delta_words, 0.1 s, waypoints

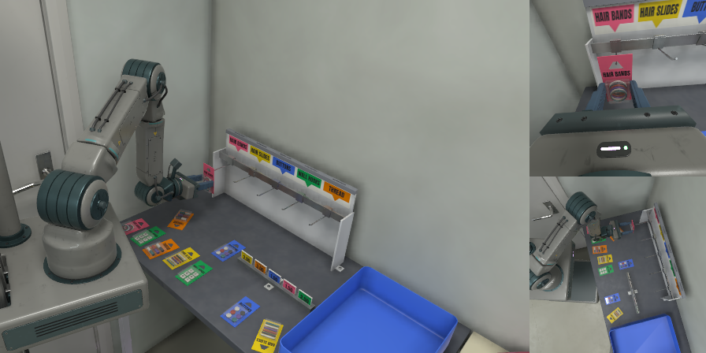R -143 768 1285, 66 19 72, 74 0 -68, 44. Base. Camera 906, 4 50 87, 100 -8 0

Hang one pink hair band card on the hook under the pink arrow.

R right 2 down 1 away 1 tipaway 0 close 1 B500500500
